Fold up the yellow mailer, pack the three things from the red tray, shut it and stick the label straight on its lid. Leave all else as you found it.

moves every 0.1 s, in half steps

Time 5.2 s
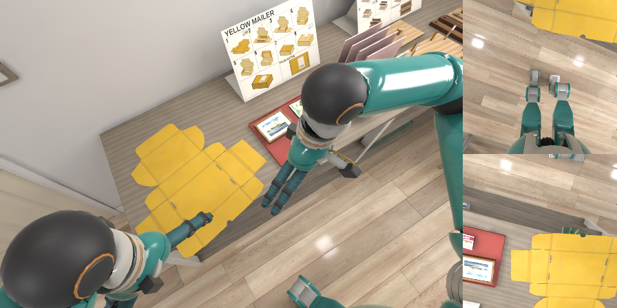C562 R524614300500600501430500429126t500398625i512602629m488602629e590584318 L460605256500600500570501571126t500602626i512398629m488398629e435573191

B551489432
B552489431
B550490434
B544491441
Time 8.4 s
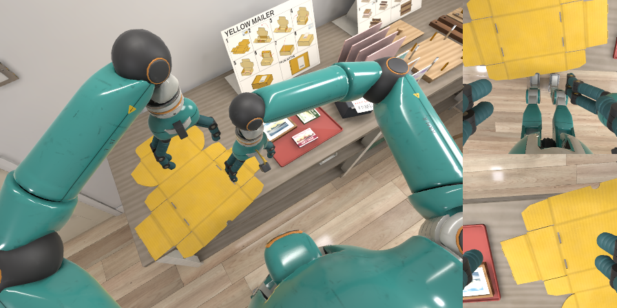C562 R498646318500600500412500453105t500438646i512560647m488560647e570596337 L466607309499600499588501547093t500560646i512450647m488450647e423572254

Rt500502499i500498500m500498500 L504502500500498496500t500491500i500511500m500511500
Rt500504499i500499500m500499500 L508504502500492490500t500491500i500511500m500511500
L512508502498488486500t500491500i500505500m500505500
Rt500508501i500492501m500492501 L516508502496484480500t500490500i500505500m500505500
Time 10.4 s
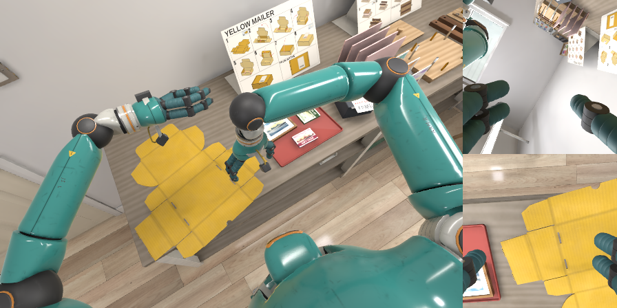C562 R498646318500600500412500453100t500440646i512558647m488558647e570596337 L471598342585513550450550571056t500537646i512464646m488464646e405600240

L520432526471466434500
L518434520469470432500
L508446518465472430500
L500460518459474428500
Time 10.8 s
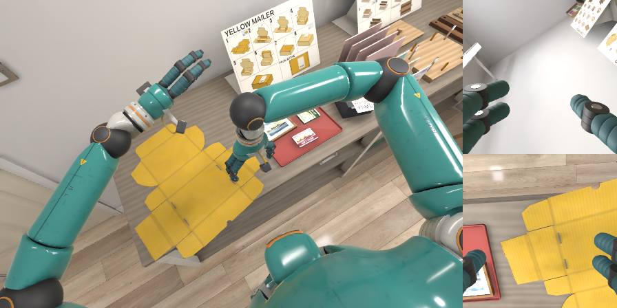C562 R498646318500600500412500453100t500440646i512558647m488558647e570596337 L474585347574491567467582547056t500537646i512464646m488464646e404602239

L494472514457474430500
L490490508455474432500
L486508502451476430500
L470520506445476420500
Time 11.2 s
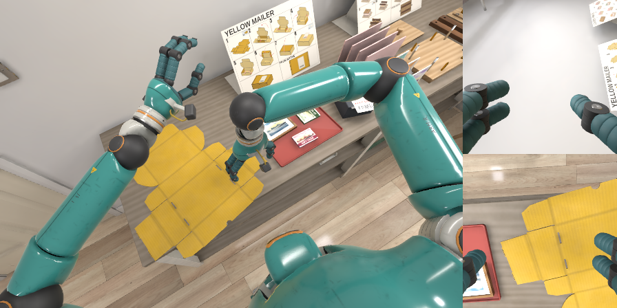C562 R498646318500600500412500453100t500440646i512558647m488558647e570596337 L472581350550486586516598507056t500537646i512464646m488464646e403603237

L454532512437476408500
L450548512431476401500
L458562502429478401500
L472574488429478403500
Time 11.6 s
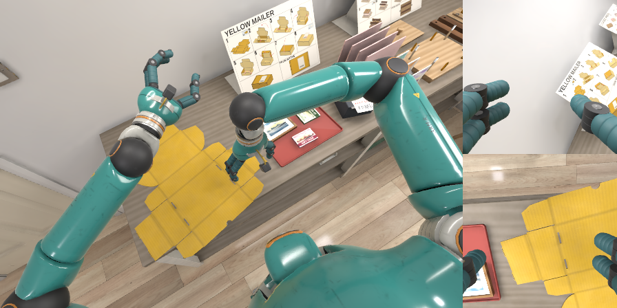C562 R498646318500600500412500453100t500440646i512558647m488558647e570596337 L462591352529506595576559473056t500537646i512464646m488464646e403608237

L484580476429478409500
L498580464429478417500
L510580450429480425500
L518576440431482431500e500520496
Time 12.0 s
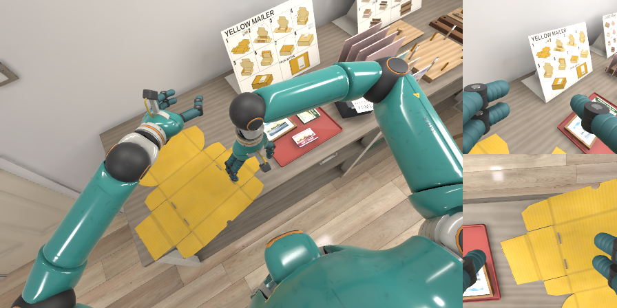C562 R498646318500600500412500453100t500440646i512558647m488558647e570596337 L461609344528540588596488475056t500537646i512464646m488464646e403612236

L525570430430484437500e500522496
L497572432436482462500e498516490
L440584442446478496500e492508478
L400588445452476516500e488504470
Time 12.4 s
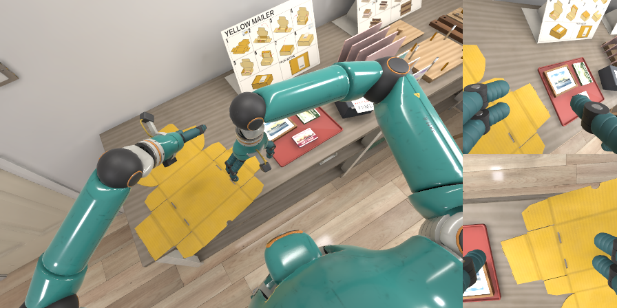C562 R498645318500600500412500453100t500440646i512558647m488558647e570596337 L458626329529568567590457504056t500537646i512464646m488464646e402616233

L394584441456476522500e488504468
L404570437460480520500e490502470
L413560433462482518500e490500472
L425552433464482516500e492500476
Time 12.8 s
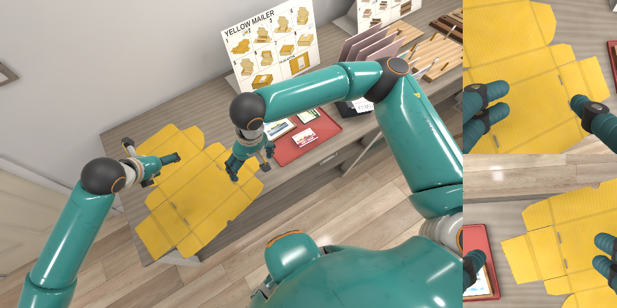C562 R498646318500600500412500453100t500440646i512558647m488558647e570596337 L436643316509588546592475529056t500537646i512464646m488464646e399617225

L434540437468484514500e494500480
L442530442470488512500e496498482
L452526448474490510500e496500486
L460520456478490508500e496498488
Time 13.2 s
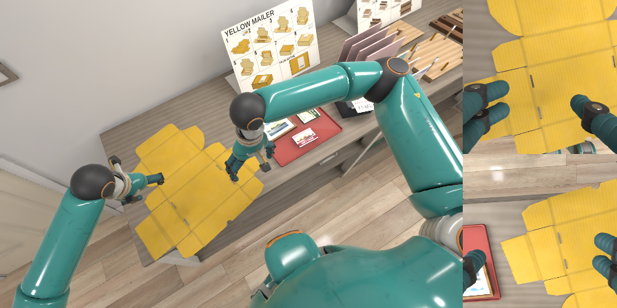C562 R498646318500600500412500453100t500440646i512558647m488558647e570596337 L423650303497596527591491541056t500537646i512464646m488464646e398617221

L468516462482492506500e496498490
L478510470486494506500e498498492
L486506480490496504500e500500496
L492502490
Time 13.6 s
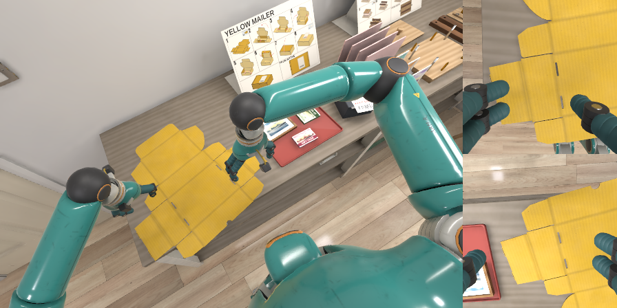C562 R498646318500600500412500453100t500440646i512558647m488558647e570596337 L417653296492598516589499546056t500537646i512464646m488464646e398617219

hold
hold
hold
R494512546512500498500 L486542512516498498500
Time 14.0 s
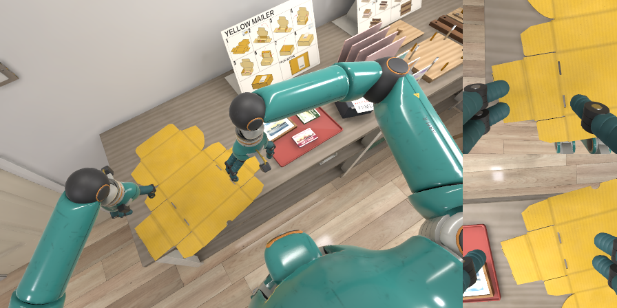C562 R498646318500600500412500453100t500440646i512558647m488558647e570596337 L417653295492598516588500547056t500537646i512464646m488464646e398617219

R485526590524498496500 L472586524532498496500
R481536608530498494500 L464606526536498492500
R479538608532496494500e482502498 L466598526532498488500
R481544606532496494500e478506496 L470592524520500490500
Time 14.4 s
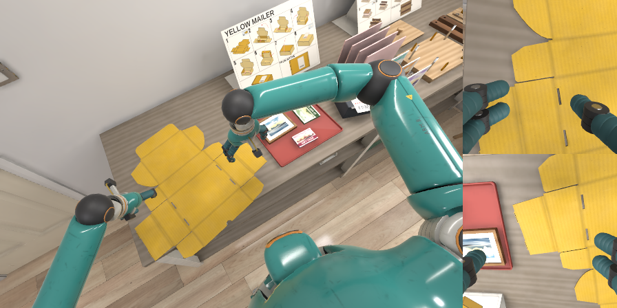C562 R495652339504598520413513453101t500440646i512558647m488558647e567597337 L411672301498593537587484546056t500537646i512464646m488464646e398628207

R481550602530498494500e474516496 L476588522510500494500
R481556596526498496500e472522496 L478582520506500496500
R479562586524498496500 L482576516
R479562574520498496500 L488544510
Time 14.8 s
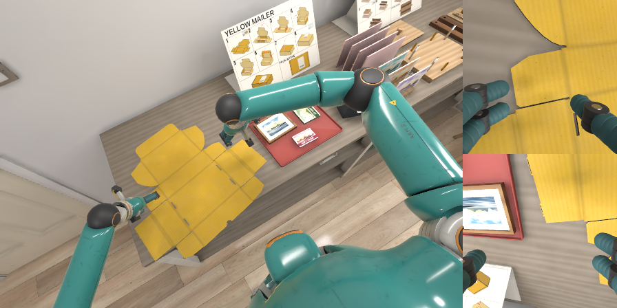C562 R492664360508592538414526455101t500440646i512558647m488558647e561601336 L406689306502591542586478545056t500537646i512464646m488464646e401637207

R482564562516498498500 L496514502500500502500
R482568550
R482572540504500500500
R482576530
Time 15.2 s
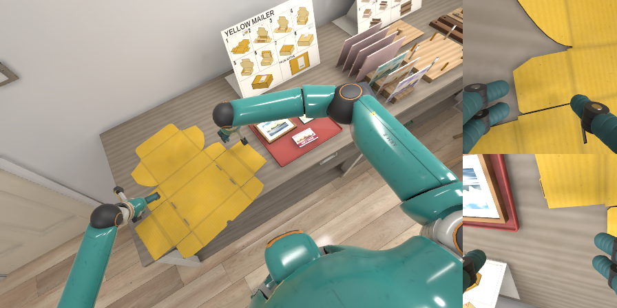C562 R488678372510589544415531457101t500440646i512558647m488558647e554610334 L406691306501591542587479545056t500537646i512464646m488464646e401638207

R484574520 L500502500
R492556510 L500508500
R496534504 L500516500
R498522500 L500522500
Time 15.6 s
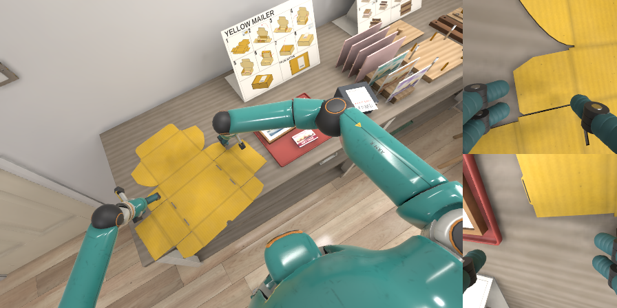C562 R486690375510589544415531457101t500440646i512558647m488558647e550618331 L406693306501591542587479545056t500537646i512464646m488464646e401639207

R500520500 L500522500
R502512500 L500514500
hold
R500504500 Lm500499501
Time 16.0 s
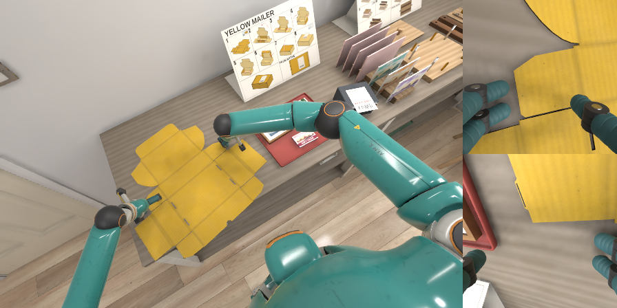C562 R486692375509589545415530457100t500440646i512557647m488558647e550619331 L406695306500591542587479545056t500537646i512464646m488465646e402640207

hold
R502504498 L502506498
R506502492 L510504494m500498502
R514502480 L516502488
R528502464i500502500e530488514 L520504482
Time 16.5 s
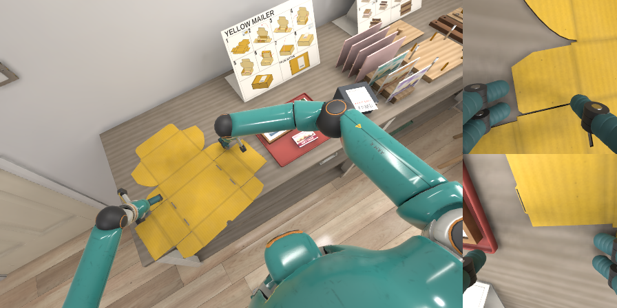C562 R487692373509589545415530457100t500440646i512557647m488558647e552619332 L407695305500591542587479545056t500537646i512464646m488465647e402640206

R542502450 L518504480m500498501
R550502442 L518504482
R552502440 L518504482
R552502436 L520504482m500497500
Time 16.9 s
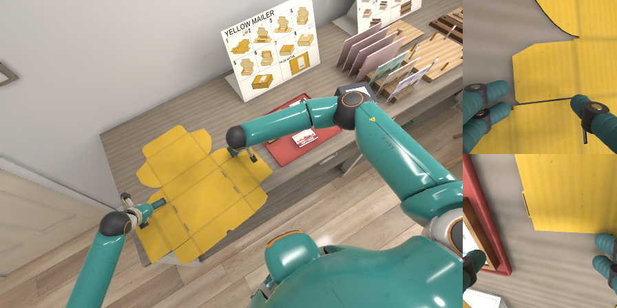C562 R496692362508589545415530457101t500441646i512558647m488558647e562617335 L411695302500591542587479545056t500537646i512464646m488465647e402640203

R552502436 L520504482
R546502442 L518504484
R536502454 L514504488e498494490
R524502472 L508504492
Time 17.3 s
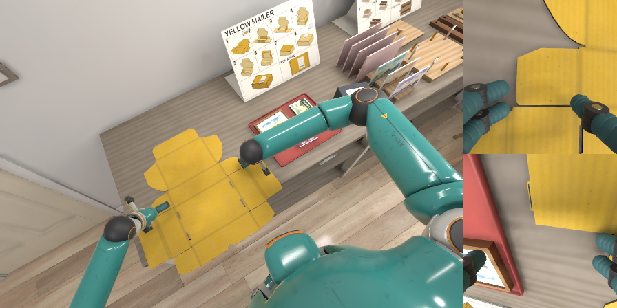C562 R505692350508589545415530457101t500441646i512559647m488558647e569617337 L414695299500591542587479545056t500537646i512464646m488464647e401640201

R514498486 L504502496
R506484498 L500486500
R498468498i500499500e496474504 L492470510502496496500
R476466462 L468470540514480480500m500501500
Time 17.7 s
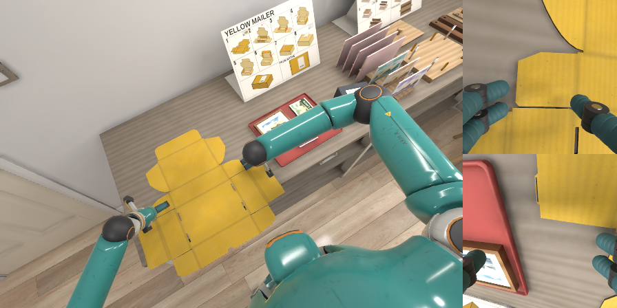C562 R506689349509589545415530457101t500441646i512559647m488558647e570614337 L414692299501591542586478546057t500537646i512464646m488462647e401638201

R459478416 L448486564526462460500
R449488392 L435494574528456448500
R451492390500500498500 L433496575526458442500
R455494392 L433496573520460438500
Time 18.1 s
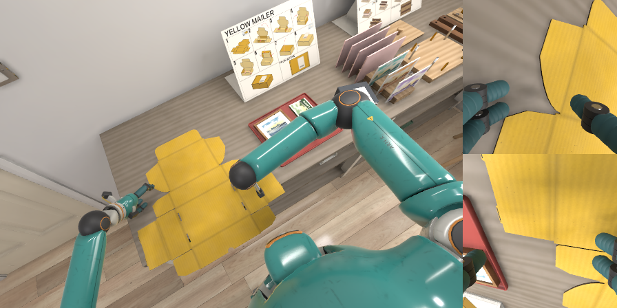C562 R496685328509589545415531457101t500440646i512558647m488558647e556616334 L402689315517578560556443560057t500537646i512464646m488463647e404645206

R459494394 L437500566514466438500
R459498390498500500500e416496459 L460502542510480458500
R461500390492500502500e420488455
R465502388478502506500e446504466 L498502500
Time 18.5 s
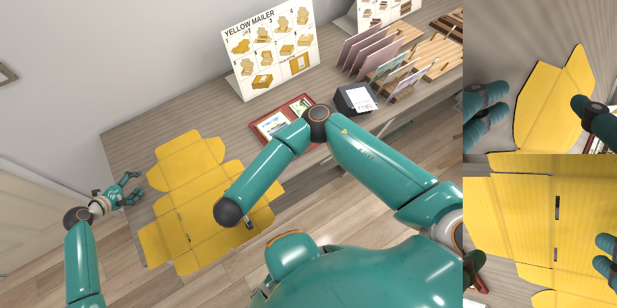C562 R487685305509590543415529456101t500440646i512558647m488558647e538616325 L394688325529566569525425561057t500537646i512464646m488463647e408648216

R469504390460504508500
R471508394444506512500
R471508400436506514500
R483506434454504510500
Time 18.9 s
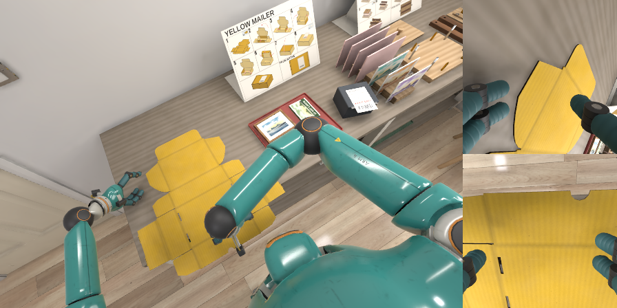C562 R480687281502600508412505453101t500440646i512558647m488558647e537624323 L394688325529567569526426561057t500537646i512464646m488463647e407648216

R494502476
R498500496496502502500
hold
R500502502
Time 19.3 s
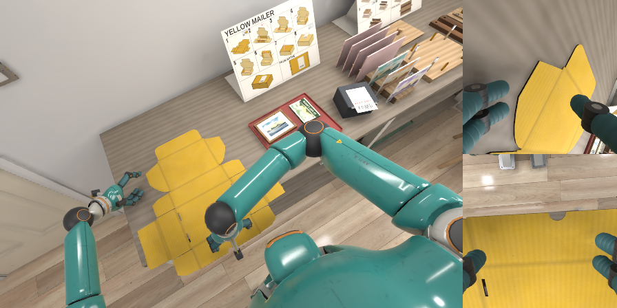C562 R479687277500600500411500454101t500440646i512558647m488558647e538627323 L394688325528567569526426562057t500537646i512464646m488463647e407648216

hold
hold
hold
R502502500
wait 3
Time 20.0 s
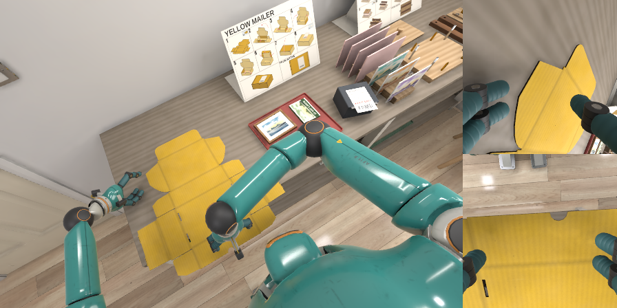C562 R479687278500600500411500454101t500440646i512558647m488558647e538627323 L394688325528567569526426562057t500537646i512464646m488463647e407648216

R492536500
R488568500
R492564498
R496538500 L504500504
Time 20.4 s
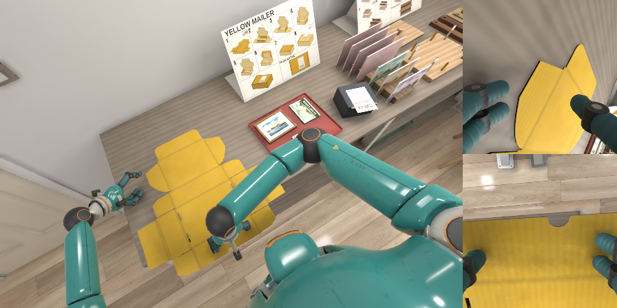C562 R477697278500600500411500454101t500440646i512558647m488558647e538632321 L394688325528567569526426562057t500537646i512464646m488463647e407648216

R498518500 L524500520
L548502538
L560504546
R500496500 L558504544
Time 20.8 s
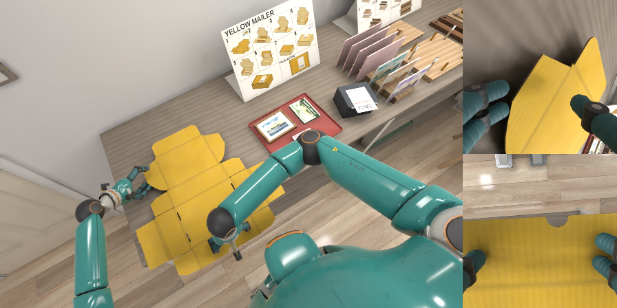C562 R477700278499600500411499454101t500440646i512558647m488558647e538634320 L402689331528567569526426562057t500537646i512464646m488463647e409650220

R498472504 L536502528
R494448514 L512498510
R480452540
R463474568
